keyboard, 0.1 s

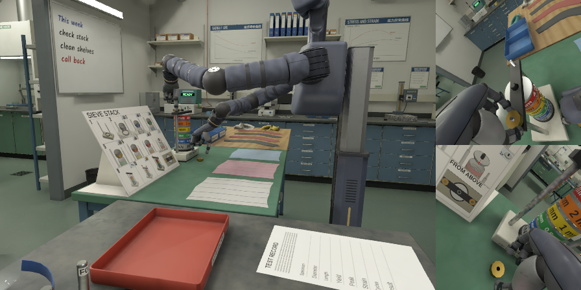R -80 278 1380, 0 100 0, -97 0 26, 31, tips 15 15 124, 15 78 125, 6 44 75, -10 40 66, -21 39 59. L -197 81 1386, -1 100 0, 12 0 -99, 14, tips 22 -27 124, 21 -66 126, 6 -45 63, -10 -43 56, -22 -42 51. Base. Camera 1150, 0 18 98, 100 -1 0

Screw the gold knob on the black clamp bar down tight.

L> e2 x14 thumb -2 0 0
